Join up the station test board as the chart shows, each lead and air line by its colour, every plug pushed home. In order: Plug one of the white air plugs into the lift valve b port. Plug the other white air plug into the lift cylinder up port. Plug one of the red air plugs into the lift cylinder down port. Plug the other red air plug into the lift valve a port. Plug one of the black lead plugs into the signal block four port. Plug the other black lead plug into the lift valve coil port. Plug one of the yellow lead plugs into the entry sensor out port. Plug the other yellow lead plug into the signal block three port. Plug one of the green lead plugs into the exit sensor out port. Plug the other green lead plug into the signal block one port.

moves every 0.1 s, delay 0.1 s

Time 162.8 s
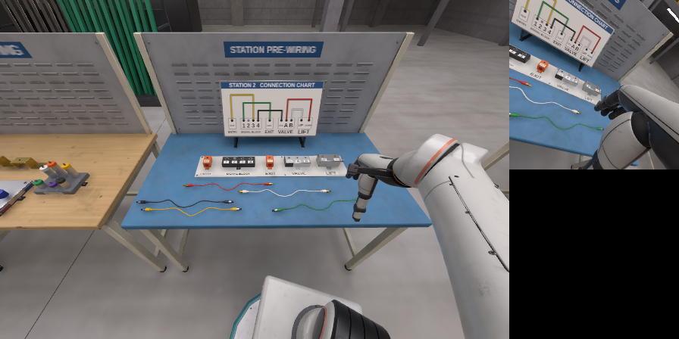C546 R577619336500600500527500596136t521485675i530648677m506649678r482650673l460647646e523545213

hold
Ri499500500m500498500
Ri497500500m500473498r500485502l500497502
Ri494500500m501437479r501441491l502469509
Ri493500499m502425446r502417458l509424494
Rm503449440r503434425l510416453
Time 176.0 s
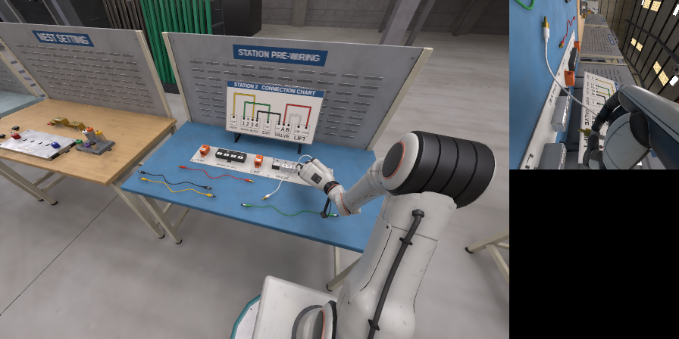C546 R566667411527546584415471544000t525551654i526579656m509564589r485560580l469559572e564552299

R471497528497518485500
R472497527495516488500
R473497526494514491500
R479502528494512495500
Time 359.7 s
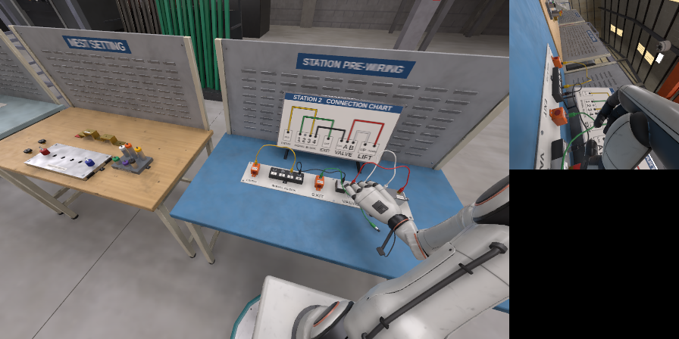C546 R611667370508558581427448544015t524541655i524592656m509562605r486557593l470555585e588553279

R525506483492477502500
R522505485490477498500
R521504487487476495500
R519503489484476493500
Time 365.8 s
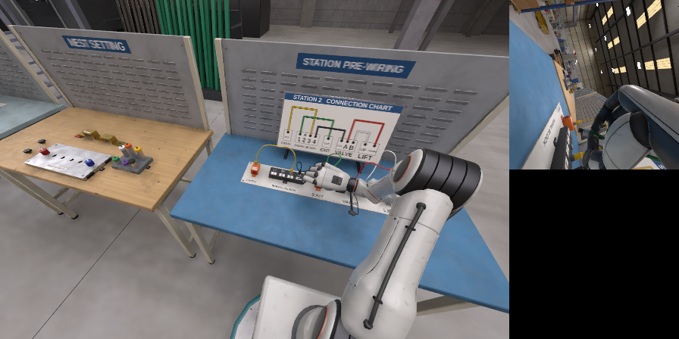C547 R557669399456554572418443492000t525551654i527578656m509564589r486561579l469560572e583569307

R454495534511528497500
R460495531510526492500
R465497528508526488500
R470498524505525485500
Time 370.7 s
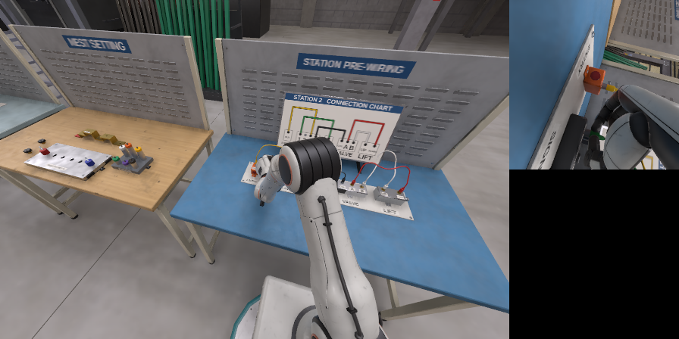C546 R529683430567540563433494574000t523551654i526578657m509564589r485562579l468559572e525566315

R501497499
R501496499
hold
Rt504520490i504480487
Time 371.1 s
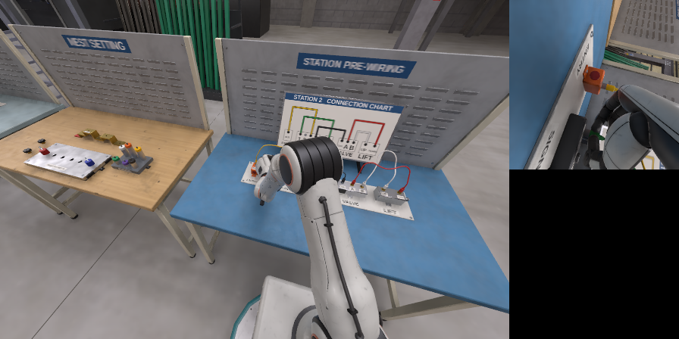C547 R529683429567541562433495574000t524551654i526578657m509564589r485562579l468559572e525566314

Ri505479486
Rt503516492i503483490
R500498499t501506498i501494497
R500499499t499500500i499500500
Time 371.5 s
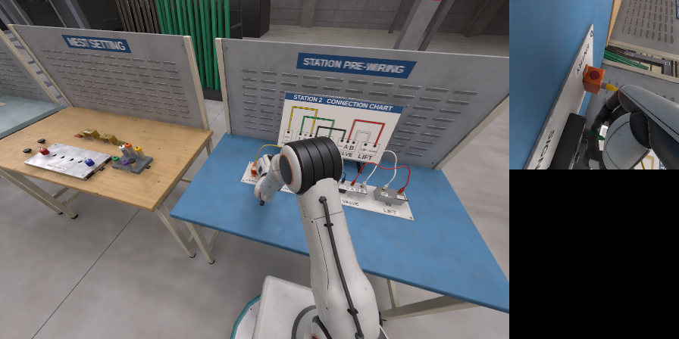C547 R529683429567540563433495574000t525551655i527578657m509564589r485562579l468559572e525566314

Rt499499500i498501500
Rt499498500i499502500
R501499499t499498499i499502499
Rt500494500i499507499m500499503r500499502l500499502
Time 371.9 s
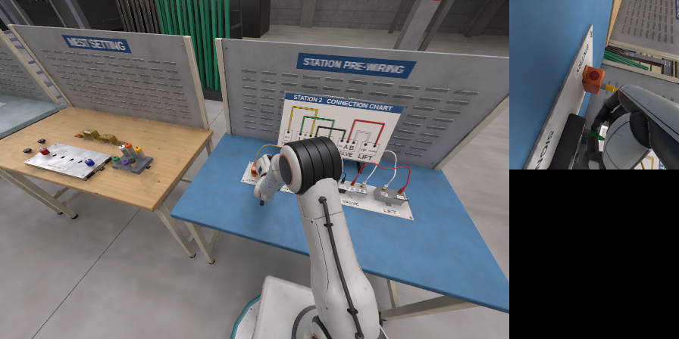C547 R529683430567540563433495574002t524549655i526581658m509564589r485562579l468559572e525566314

Rt500490500i498512499m500499508
Rt501493500i499509500m500499508r500497508l501497507
Rt500498500m499500509r500498505l501499504
Rt500501500m499500508r500498509l501498507
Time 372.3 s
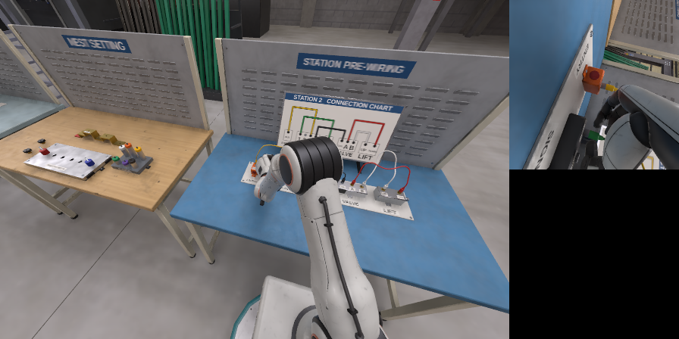C547 R529683430567541563433495574016t524540655i524592657m509563597r486559585l469557577e525566314

Rm500499506r500499507l501499506
R500499498m500500503r500499506l501498504
R496496494m500500502l501500502
R490492489
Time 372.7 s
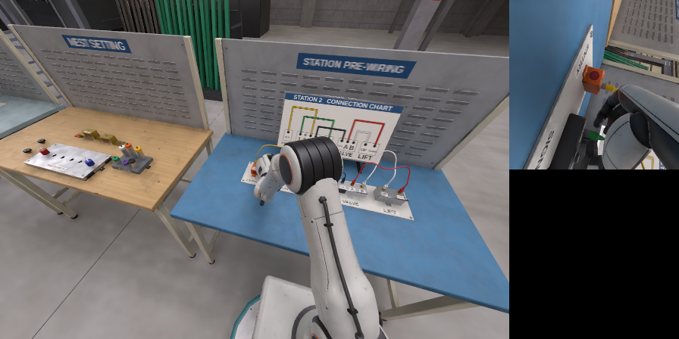C547 R529683429567541563433495574015t524541655i525592657m509562604r486557593l469555584e525566314

R483485482
R477478476
R472467472
R470459468
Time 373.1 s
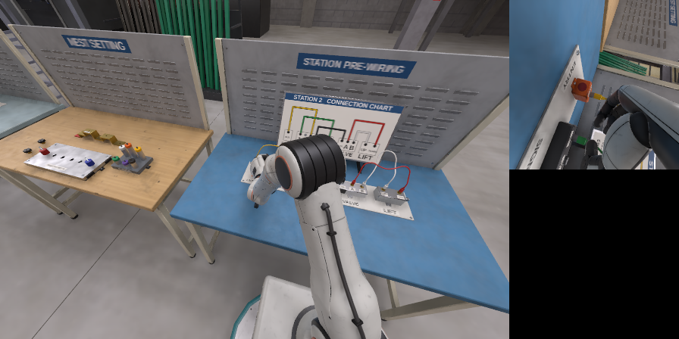C547 R520675421566540563433495574015t524541655i525592657m509562605r486557594l470555584e522560308

R472458464500501499500
R475459459
R479463453500502499500
R482467450
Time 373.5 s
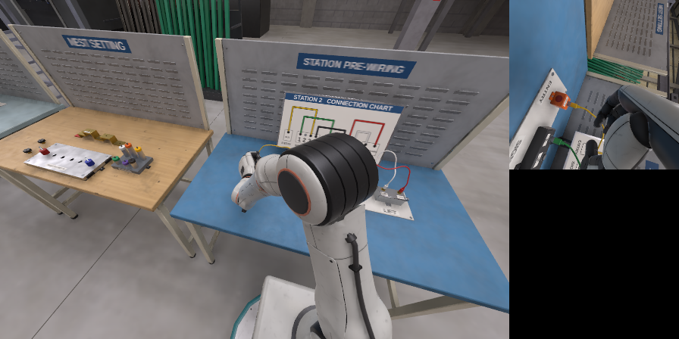C546 R508658405566540563433495574015t524541655i525592657m509562605r486557594l470555584e521548290

R483468447499502499500
R484468447
R486471451
R488473456500501500500
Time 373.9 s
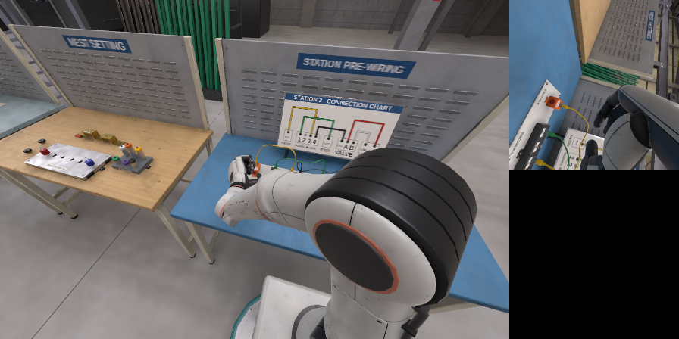C546 R500644383567540563433495574015t524541655i525592657m509562605r486557594l470555584e526539271

R492481469499500501500
R495488481
R499495492
hold
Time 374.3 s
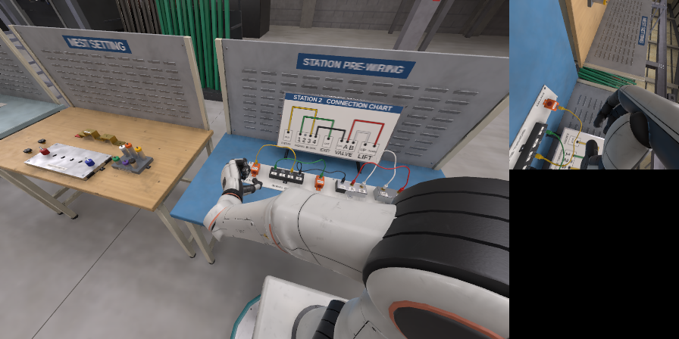C546 R496637372566540564432494573015t524541655i525592657m509562605r486557594l470555584e533535259

hold
R501500499
hold
hold
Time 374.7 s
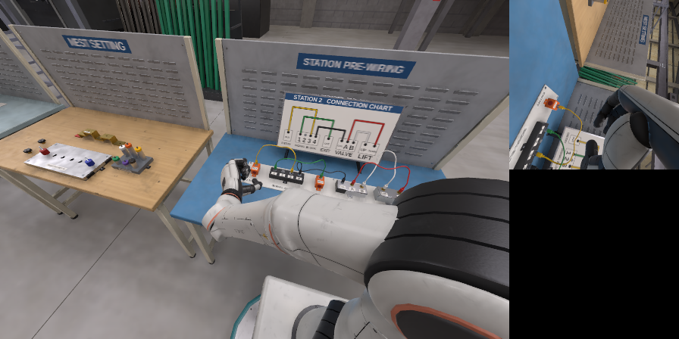C546 R497637371566541563433495574015t524541655i525592657m509562605r486557594l470555584e533535259

hold
hold
hold
hold
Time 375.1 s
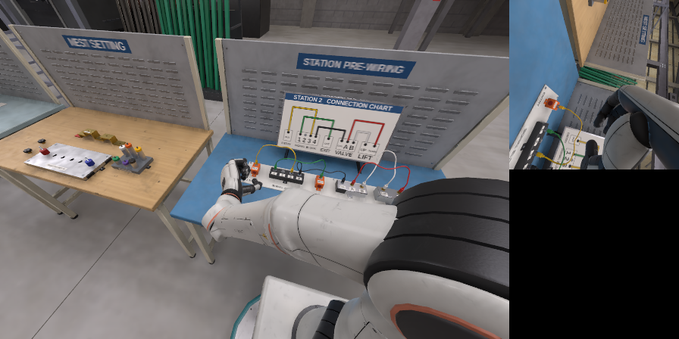C546 R497637371566541563433495574015t524541655i525592657m509562605r486557594l470555584e533535259

hold
hold
hold
hold
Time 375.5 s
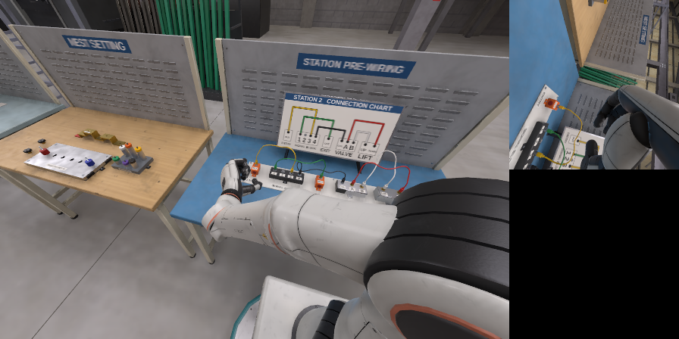C546 R497637371566541563433495574015t524541655i525592657m509562605r486557594l470555584e533535259

done
